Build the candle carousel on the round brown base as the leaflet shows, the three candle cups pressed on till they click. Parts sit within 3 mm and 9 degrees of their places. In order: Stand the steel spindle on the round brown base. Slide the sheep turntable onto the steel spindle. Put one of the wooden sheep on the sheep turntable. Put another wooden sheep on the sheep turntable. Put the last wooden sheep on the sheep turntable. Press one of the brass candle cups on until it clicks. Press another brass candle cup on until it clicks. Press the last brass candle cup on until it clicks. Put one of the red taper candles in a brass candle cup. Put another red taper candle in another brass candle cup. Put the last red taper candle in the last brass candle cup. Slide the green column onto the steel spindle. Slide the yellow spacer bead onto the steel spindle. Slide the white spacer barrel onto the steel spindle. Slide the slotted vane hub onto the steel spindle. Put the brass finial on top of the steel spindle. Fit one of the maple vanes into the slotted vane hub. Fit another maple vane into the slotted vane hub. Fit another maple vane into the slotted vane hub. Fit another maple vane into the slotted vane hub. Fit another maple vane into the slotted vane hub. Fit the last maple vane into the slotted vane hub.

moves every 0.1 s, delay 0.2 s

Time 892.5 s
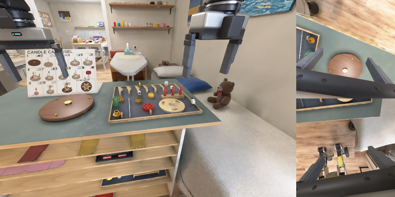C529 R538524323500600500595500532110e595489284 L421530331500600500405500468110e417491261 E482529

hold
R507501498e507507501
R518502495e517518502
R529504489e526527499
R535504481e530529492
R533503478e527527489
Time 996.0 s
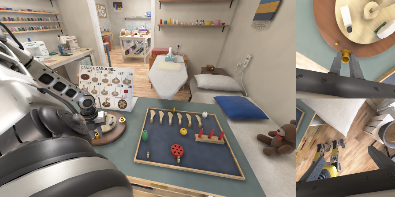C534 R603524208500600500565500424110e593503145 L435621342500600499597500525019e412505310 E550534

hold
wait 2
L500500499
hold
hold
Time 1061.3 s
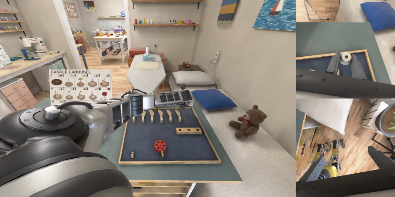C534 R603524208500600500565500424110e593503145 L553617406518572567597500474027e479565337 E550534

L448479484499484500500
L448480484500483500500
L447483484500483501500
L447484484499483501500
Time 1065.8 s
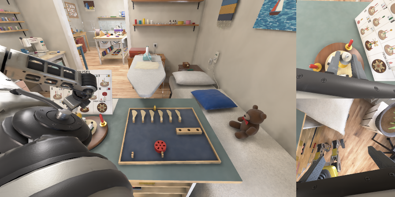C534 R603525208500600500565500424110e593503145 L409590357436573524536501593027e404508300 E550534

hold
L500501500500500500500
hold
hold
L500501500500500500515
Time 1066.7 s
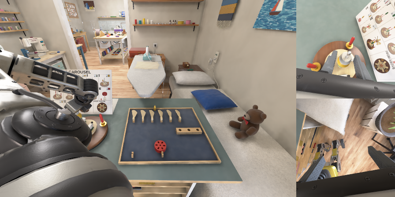C534 R603524208500600500565500424110e593503145 L409594357435572524536501593042e404511302 E550534

hold
L511495496
L523492492500500500505
L531494490499502499500
L535499491499504498513
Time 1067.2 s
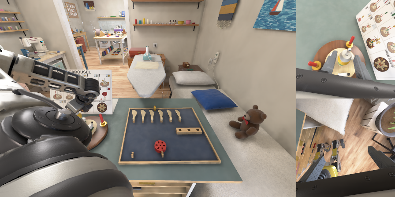C534 R603524208500600500565500424110e593503145 L414592356435572524536500593047e405511303 E550534

L542507494498507496500
L549514495497510494512
L552518495496511493500
L552518495496512493507
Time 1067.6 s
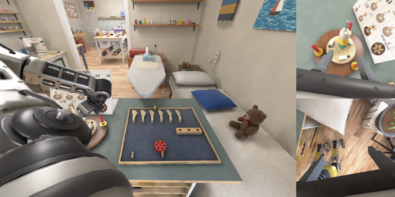C534 R603524208500600500565500424110e593503145 L429593353441576528543501590072e406514307 E550534

L552518494496512494500
L552518494496512494500
L551519493495512494500
L551518491495512494500
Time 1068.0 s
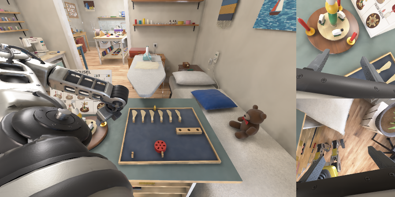C534 R603524208500600500565500424110e593503145 L454602351455583533560501580079e414527321 E550534

L551518490495512494500
L551518489494512494503
L551518488494512495500
L551518488494512495500
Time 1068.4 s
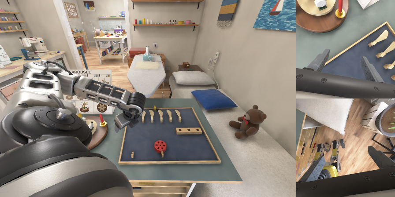C534 R603524208500600500565500424110e593503145 L476610347469589533574501568082e424540331 E550534

L550518487494512495500
L550518485494512495500e534523511
L549518484494512495500
L546517485494511496500
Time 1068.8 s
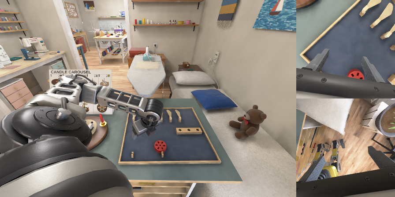C534 R603524208500600500565500424110e593503145 L498618341480594529585501553082e439552337 E550534

L536517488495509497500
L525515492496506497500
L512510496498503498500
hold
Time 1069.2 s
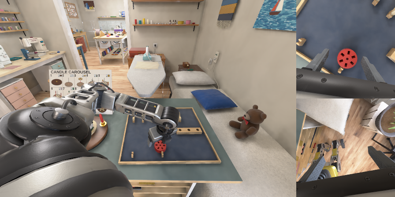C534 R603524208500600500565500424110e593503145 L514625336488596524591501542082e451560338 E550534

L500500500
hold
L500501500500500500487
L500507500
L499514500
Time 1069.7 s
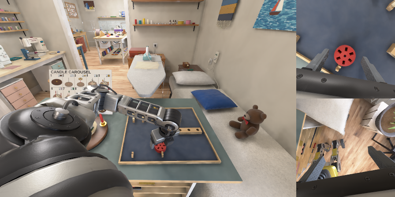C534 R603524208500600500565500424110e593503145 L515626336490597524591500541080e451561338 E550534

L499514500
L500511501
L500506500
hold
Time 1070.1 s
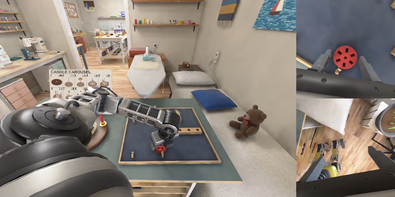C534 R603524208500600500565500424110e593503145 L515631336489597524591500541069e452563338 E550534

L500500500
L500500500500500500460
L500500500500500500460
L500500500500500500460
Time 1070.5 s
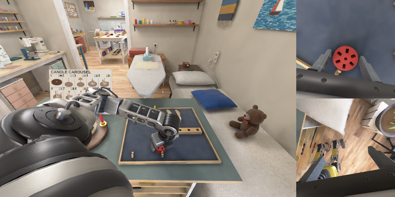C534 R603524208500600500565500424110e593503145 L515632336489597523591500541068e452563338 E550534

L500500500500500500490
L500500500500500500490
L500500500500500500490
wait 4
L498486501500499500500
L493473502500498500500
L479467505500494500500
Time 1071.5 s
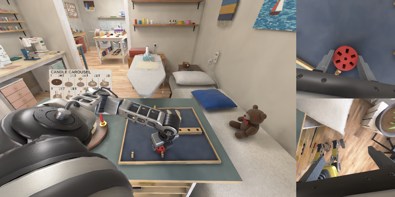C534 R603524208500600500565500424110e593503145 L515631336489597523591500541056e452563338 E550534

L466469508500489500500
L458472510500486500500
L454476510500486501500
L453477510500486501500
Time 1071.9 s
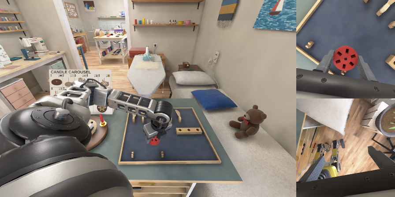C534 R603524208500600500565500424110e593503145 L502616339487597522584499554056e439552337 E550534

L454476510499485501500
L454476510499485500500
L453477510500485500500
L453477510500486500500
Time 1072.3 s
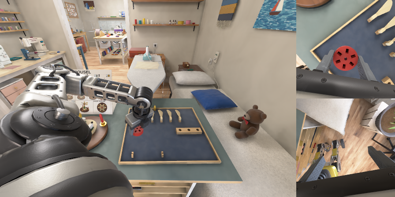C534 R603524208500600500565500424110e593503145 L482606343482597518571500571056e421536329 E550534

L454476510500486500500e472470467
L454476510500485501500
L454477510500485501500
L454476511500486500500
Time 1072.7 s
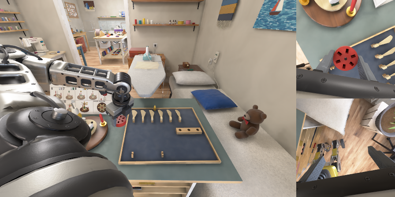C534 R603524208500600500565500424110e593503145 L461596347478597514554500584056e409522315 E550534

L454476510500486500500
L454476510500485500500
L454477510500485501500e490491474
L454477510500485501500
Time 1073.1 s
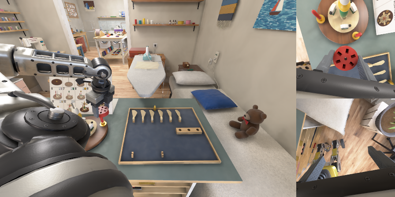C534 R603524208500600500565500424110e593503145 L444587351476597509537500593056e403515304 E550534

L456478510500486500500
L464484508500489500500
L474491506500492501500
L486496503500495501500
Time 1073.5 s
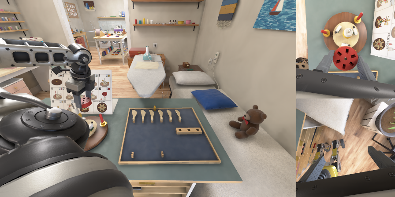C534 R603524208500600500565500424110e593503145 L423577355475597504515500599056e400511292 E550534

hold
hold
hold
hold
L490501502
